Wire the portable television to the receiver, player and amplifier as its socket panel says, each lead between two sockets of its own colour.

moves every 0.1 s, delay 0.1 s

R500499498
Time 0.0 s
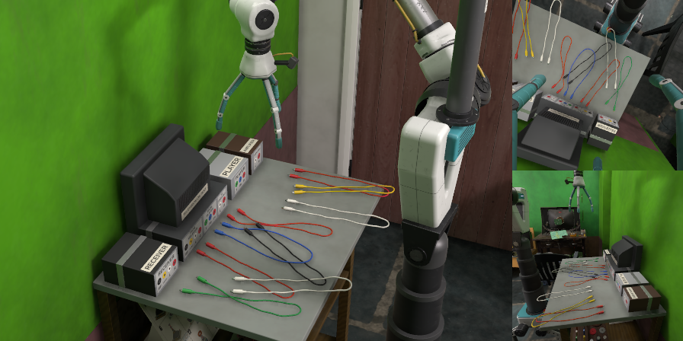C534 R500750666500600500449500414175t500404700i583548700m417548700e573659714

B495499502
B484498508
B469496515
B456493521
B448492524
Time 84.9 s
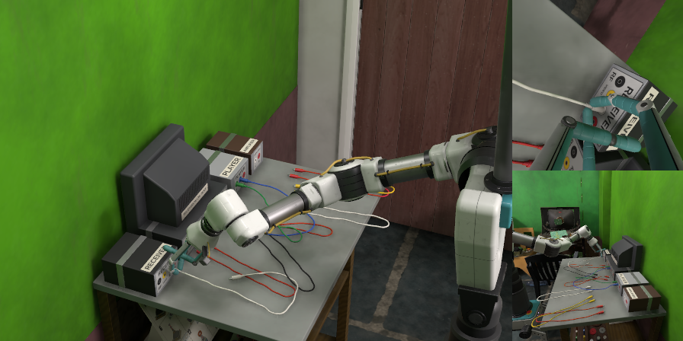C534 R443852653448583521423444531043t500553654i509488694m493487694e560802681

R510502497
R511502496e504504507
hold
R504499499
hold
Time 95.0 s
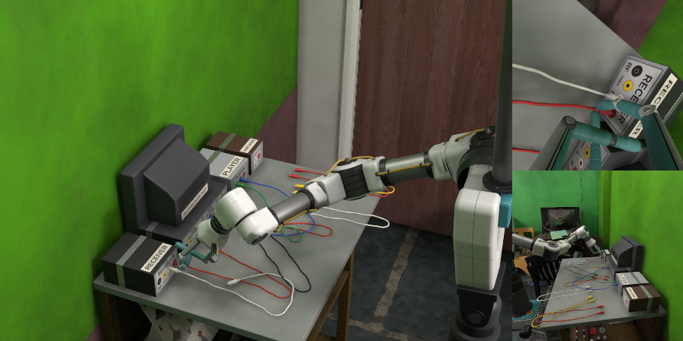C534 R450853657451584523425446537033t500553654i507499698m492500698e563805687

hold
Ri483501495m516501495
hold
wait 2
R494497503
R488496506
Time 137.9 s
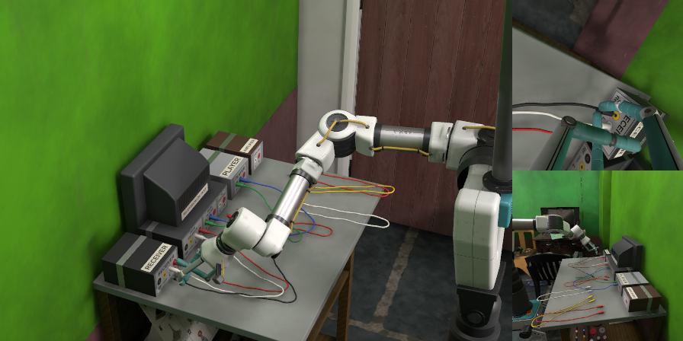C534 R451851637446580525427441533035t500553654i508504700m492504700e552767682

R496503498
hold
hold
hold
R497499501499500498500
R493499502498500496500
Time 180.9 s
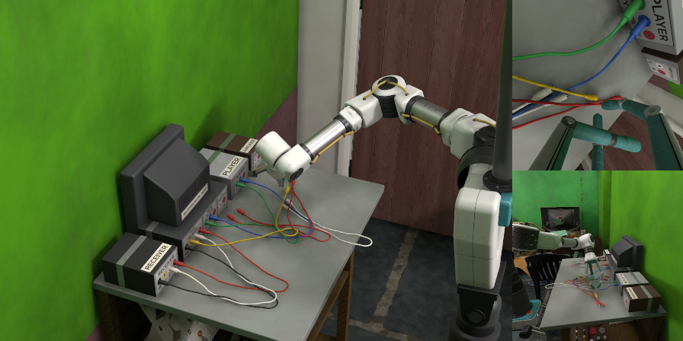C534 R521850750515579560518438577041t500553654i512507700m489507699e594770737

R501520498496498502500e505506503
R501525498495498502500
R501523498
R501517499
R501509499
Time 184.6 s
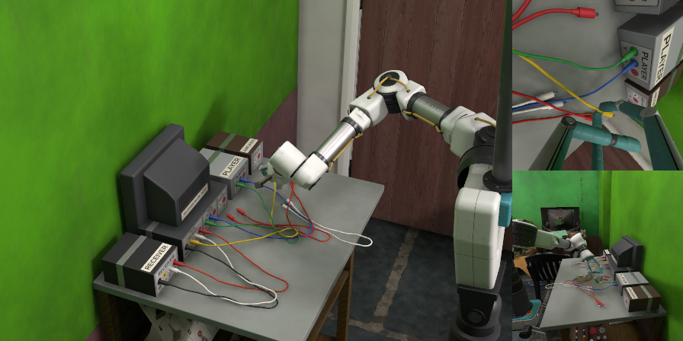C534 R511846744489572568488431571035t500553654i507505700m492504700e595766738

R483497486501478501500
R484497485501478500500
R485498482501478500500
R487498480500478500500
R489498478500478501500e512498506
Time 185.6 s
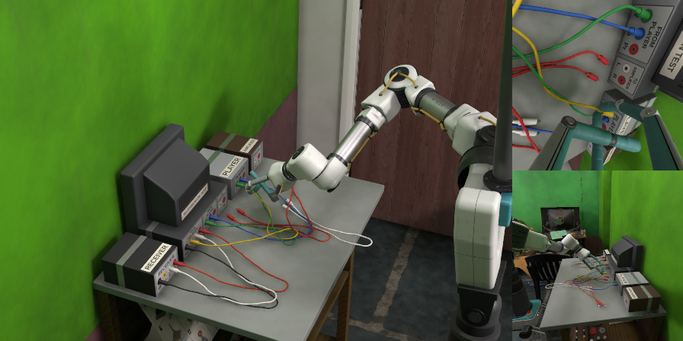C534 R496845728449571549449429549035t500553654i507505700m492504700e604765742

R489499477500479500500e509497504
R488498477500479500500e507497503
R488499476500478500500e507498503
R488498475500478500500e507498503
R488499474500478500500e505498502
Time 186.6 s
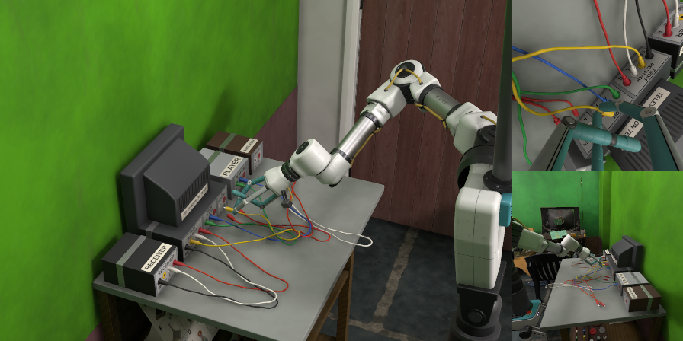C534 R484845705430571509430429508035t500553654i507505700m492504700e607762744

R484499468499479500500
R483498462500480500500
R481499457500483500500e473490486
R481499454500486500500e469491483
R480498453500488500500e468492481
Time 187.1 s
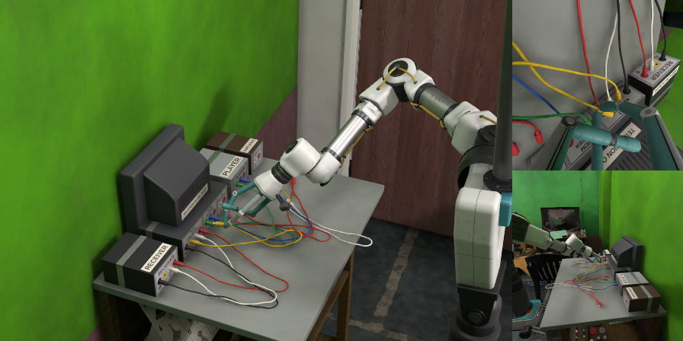C534 R478845691430571489430429488035t500553654i507505700m492504700e601759740

R480499451500489500500e467495479
R480499451500490500500e468496478
R479499450500492500500e466499475
R479499450e467501474
R479499450
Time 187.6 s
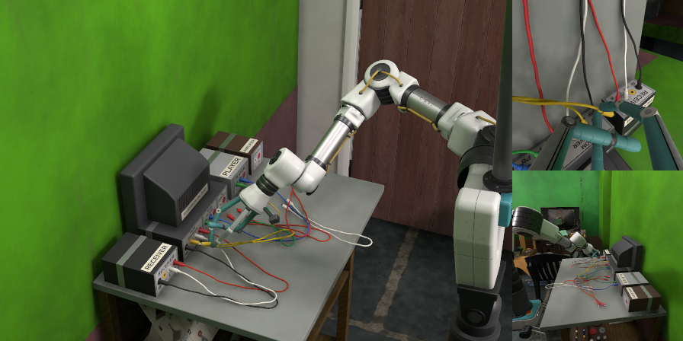C534 R468845668434571476433429476035t500553654i507505700m492504700e586756731

R479500449
R478500449500501500500
R478500449
R478500449501501500500e468504462
R479500451501502499500e470504461
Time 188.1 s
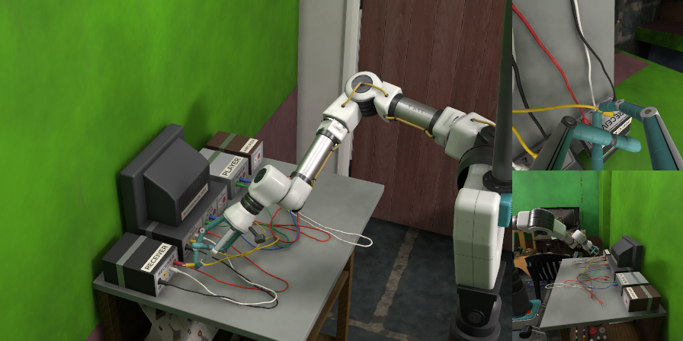C534 R458846647434571475433430475035t500553654i507505700m492504700e572759718

R480500452e472503460
R484500460500504500500e478505466
R488500469500505500500e483505472
R493499482e490505483
R497499491500503500500e495503491
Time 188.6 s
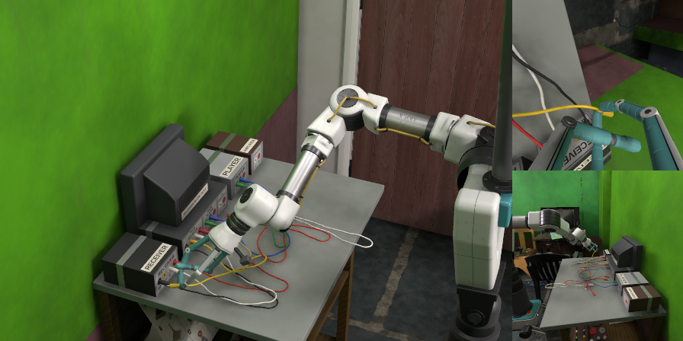C534 R450846629434572478432431478035t500553654i507505700m492504700e561760703

Re498502497
hold
hold
hold
hold
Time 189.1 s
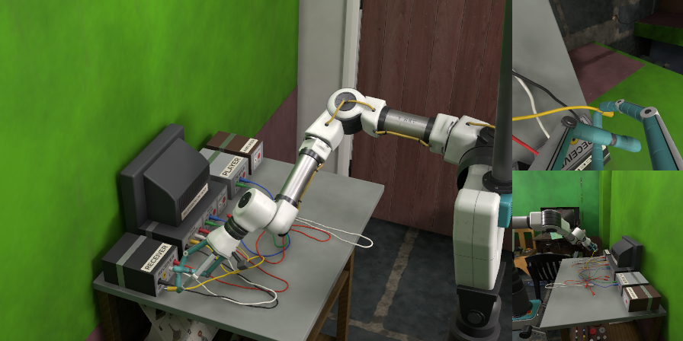C534 R449846627434572480431431479035t500553654i507505700m492504700e559760701

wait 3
R503500503500504499500
R505500507500509498500
R506501509500515498500
R506501509500519498500
R505501507501521498500
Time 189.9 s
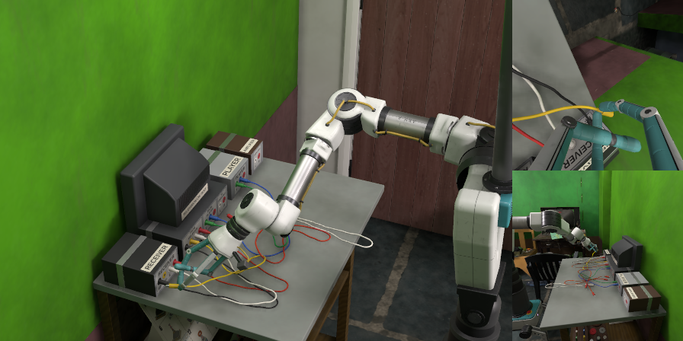C534 R451847631433573487428432488035t500553654i507505700m492504700e560761701

R505500507501521497500
R505500507500522497500
R504500507500522497500e492501482
R503501507500522497500e490501478
R501503507501521497500
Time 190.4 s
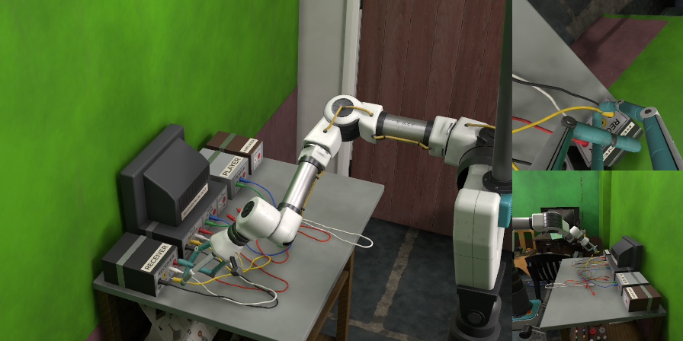C534 R452848636436576508425435511035t500553654i507505700m492504700e557763696

R498506508501521498500
R496510510500519498500
R495511509500514498500
R494509508
hold
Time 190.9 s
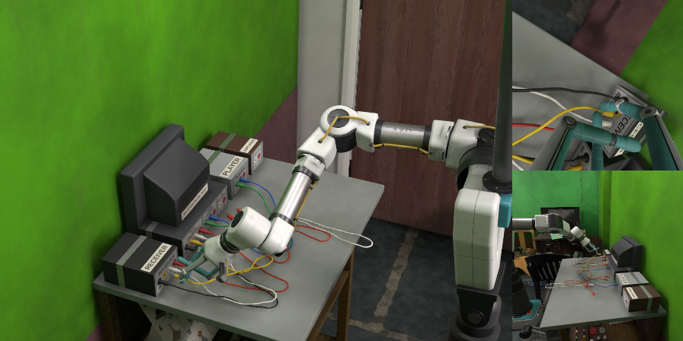C534 R452852641443578524428438531035t500553654i507505700m492504700e553765687

R499502502
R500500500
hold
hold
R497499501499499498500
R493499502498498496500
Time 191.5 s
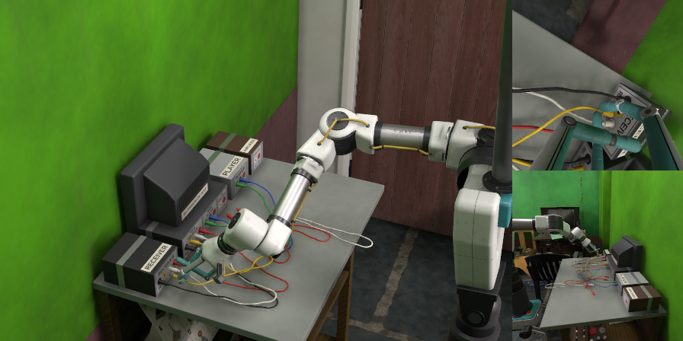C534 R451853642443579525428438532035t500553654i507505700m492504700e553767686

R490498504497497494500
R490499504497496493500e498496495
R491498503
R493498502
R495499501
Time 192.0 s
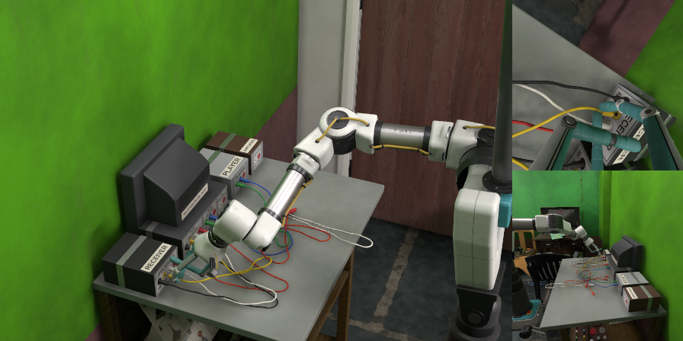C534 R447853643449583520423445531035t500553654i507505700m492504700e553765685

R497499501
R498499500
hold
hold
R497498500
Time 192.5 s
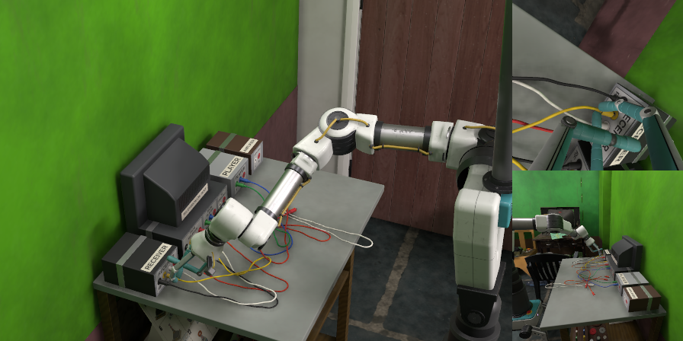C534 R446853644449584520422445531034t500553654i507504700m492503700e552766684

R495497501
hold
Ri487502496m513502496
Ri488503497
Rm512504497
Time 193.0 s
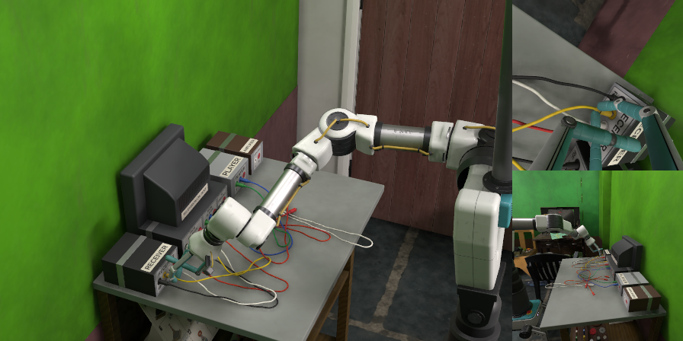C534 R445853644449584520422446531033t500553654i507502699m492501699e552766684

hold
hold
hold
Ri489497495m512500495
Ri486497494m516501494
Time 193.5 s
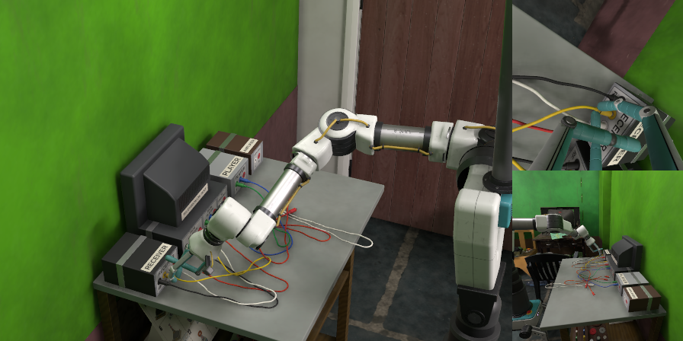C534 R445853644449584520422446531033t500553654i507502699m492501699e552766684

Ri482497493m520502493
Ri481499493m521502493
R499499499i479502493
hold
hold
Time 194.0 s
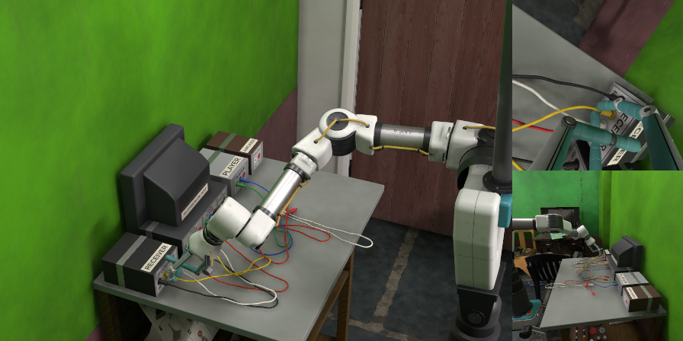C534 R445853644449584520422445531033t500553654i507501699m492500698e552766683

hold
hold
R494498503
R488498506
R484497509
R482496510i480504494m520505494
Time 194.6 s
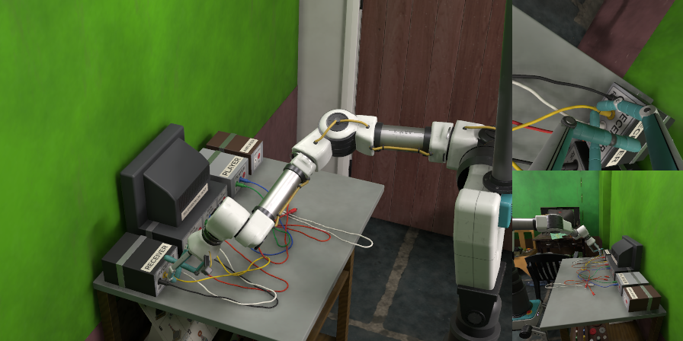C534 R444853644449584519422446531033t500553654i507500698m493498698e552766683

R484496510i481507495m518510496
R489496508i479508495m520510495
R497499503
R503499501
R507500499e501498505
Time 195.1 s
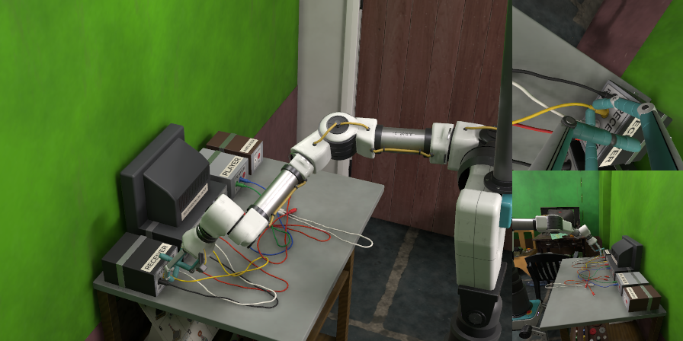C534 R441852645450584519421446531037t500553654i507494696m493491696e552767681

R509500498e501498505
R506500498e500497501
Re500499500
hold
hold
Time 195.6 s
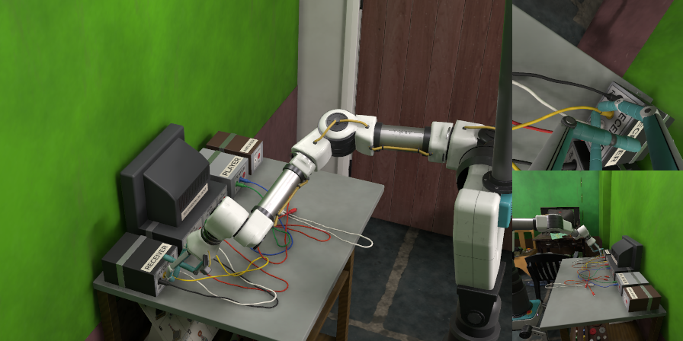C534 R444853645449584520422445531033t500553654i507503699m493501698e552766683

hold
Ri507504500m490506500
Ri510506500m488507499
Ri513508500m489506498
Ri508505500m494503500
Ri498499500m500499502
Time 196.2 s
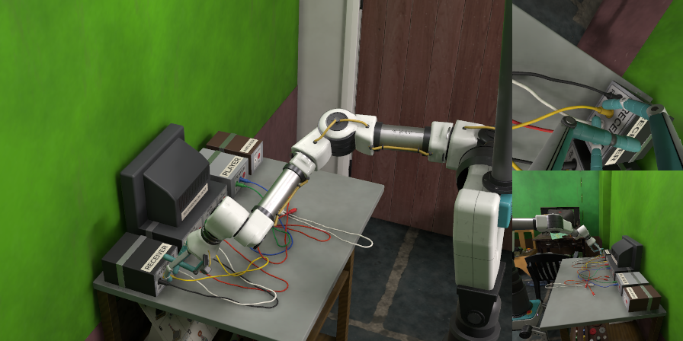C534 R444853645449584520422445531046t500553654i516508699m484507697e552766683

Ri491493501m505496503
Ri490492502m509493503
Ri495496500m508493502
R501499499i499500499
Ri501503498m501501498
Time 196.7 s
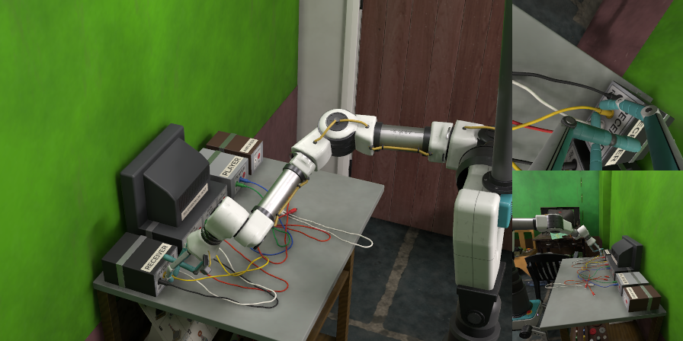C534 R444853645449584520422445531037t500553654i510504700m490502700e552766683

Ri501505498m495506497
Ri501505498m493509497
Ri501503500m492508498
Ri500499501m499502500
R502495498i500498502m503498502
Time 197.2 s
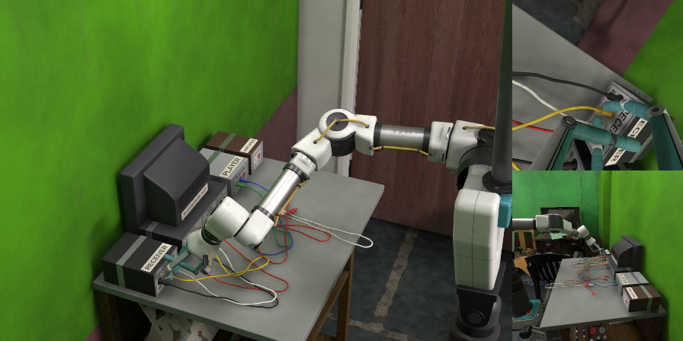C534 R444853645449584520422445531044t500553654i511509697m485508697e552766683

R504488497
R510479503
R519472512
R528474525500503500500m501500500
R535483538501508500500e517483539
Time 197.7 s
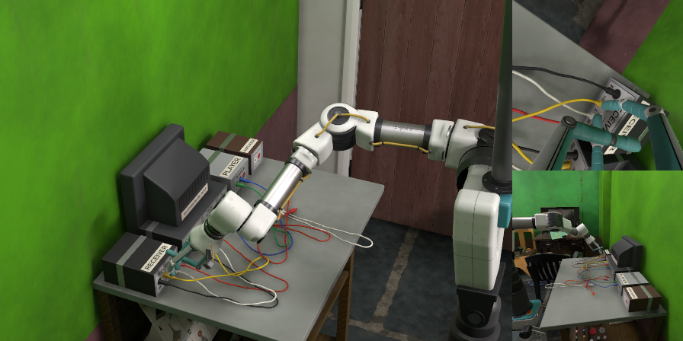C534 R446849645449584520422445531041t500553654i511507699m488507699e553762687

R538492545501514500500e518487537
R539497548501518500500e517492533
R538499547501521500500e516495528
R536499545502522500500e514496523
R534499542502523500500e512496518
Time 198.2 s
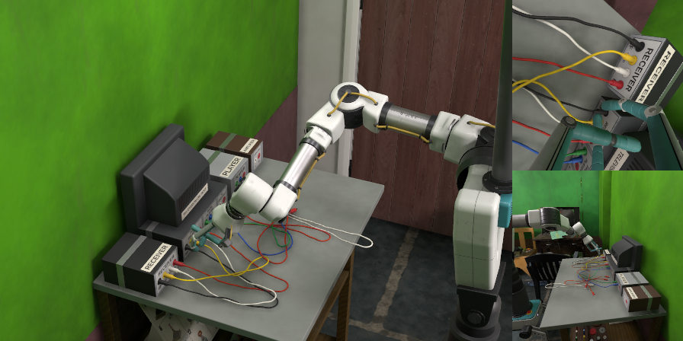C534 R461843663452583528429444543041t500553654i511507699m489507699e561757703

R532499540502523500500
R530499538502523500500
R528499537502523500500
R527499536502523500500e508500511
R527499536502523501500e508500511
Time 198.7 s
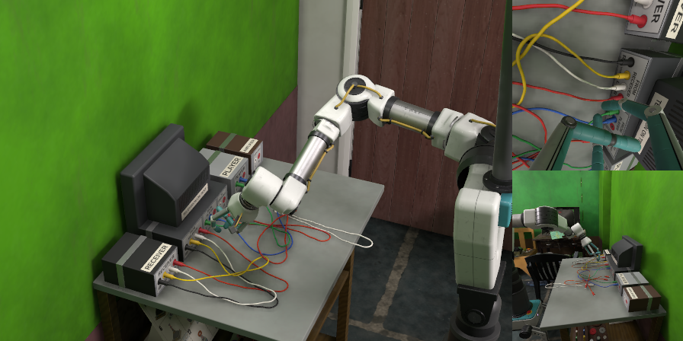C534 R477844684465582545449443564041t500553654i511507699m489507699e566756710

R527499536502523501500e508500511
R526499537502523500500
R526499537502523500500
R526499537501523500500
R527499539501523501500e511502513
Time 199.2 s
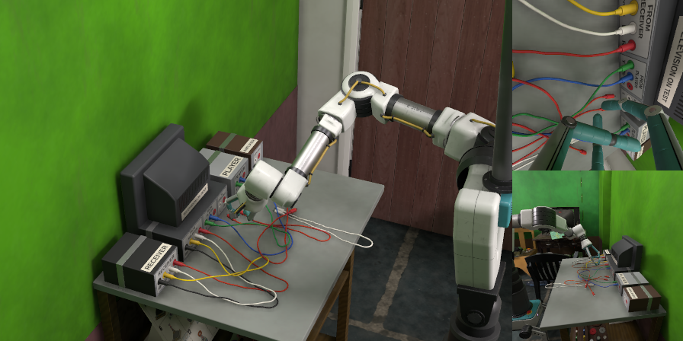C534 R489844701482581556473441576041t500553654i511507699m489507699e570756715

R528499540502523501500
R530499543502523500500
R531499545502522500500
R533499548502522500500e520502520
R535499550502521501500e522500521
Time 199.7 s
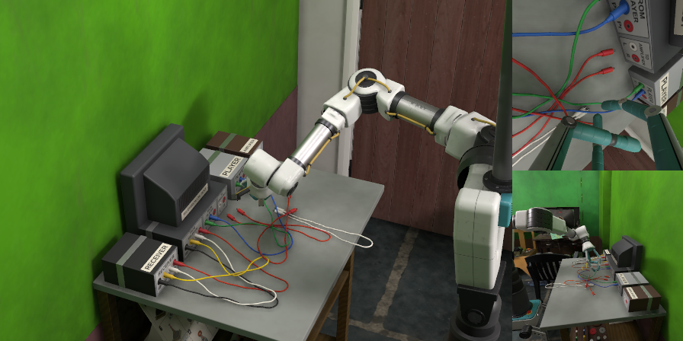C534 R501844717499580560498440580041t500553654i511507699m489507699e576757722

R536501550501518501500e525501523
R535505548501515500500e527504523
R531508541501510500500e525505520
R523509530
R515507518
